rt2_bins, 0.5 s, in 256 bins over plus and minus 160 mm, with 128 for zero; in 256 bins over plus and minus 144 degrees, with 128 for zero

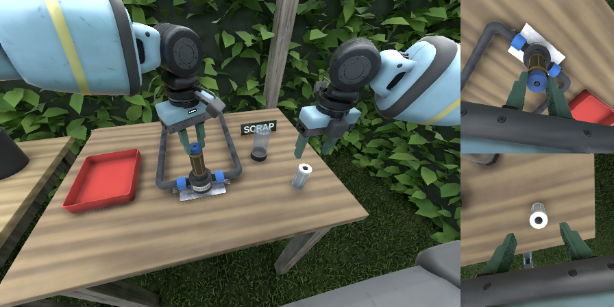R 469 -293 152, 1 -1 -100, -3 -100 1, 67. L 531 3 173, -1 0 -100, -44 90 0, 29. Base. Camera 202 -17 451, 70 -15 -69, -21 -98 0

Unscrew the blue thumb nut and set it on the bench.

0 127 128 112 128 128 128 100 127 128 128 128 128 181 254 128 128 128
